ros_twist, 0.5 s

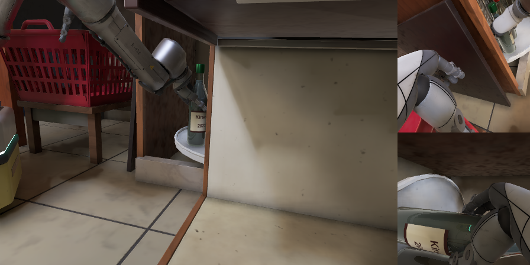R 808 -107 131, 72 -9 -69, 13 99 1, 54, tips 13 15 134, 25 86 135, 6 82 135, -11 78 131. L 477 96 331, 0 0 -100, -100 0 0, 104, tips 9 10 133, 25 -112 135, 7 -113 135, -11 -113 131. Camera 395 -859 250, 47 85 -24, 88 -47 4

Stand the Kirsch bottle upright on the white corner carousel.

right_twist: {linear: {x: 0.001, y: 0.001, z: -0.004}, angular: {x: 0.00, y: 0.00, z: 0.00}}
right_gripper: {position: 0.056}
right_thumb: {thumb_x: -0.004, thumb_y: -0.094, thumb_z: 0.028}
right_index: {index_x: 0.004, index_y: 0.060, index_z: 0.014}
right_middle: {middle_x: 0.001, middle_y: 0.034, middle_z: 0.008}
right_ring: {ring_x: -0.001, ring_y: 0.012, ring_z: 0.003}
left_twist: {linear: {x: 0.001, y: -0.001, z: -0.001}, angular: {x: 0.00, y: 0.00, z: 0.00}}
left_gripper: {position: 0.104}
left_thumb: {thumb_x: 0.000, thumb_y: 0.000, thumb_z: 0.000}
left_index: {index_x: 0.000, index_y: 0.000, index_z: 0.000}
left_middle: {middle_x: 0.000, middle_y: 0.000, middle_z: 0.000}
left_ring: {ring_x: 0.000, ring_y: 0.000, ring_z: 0.000}
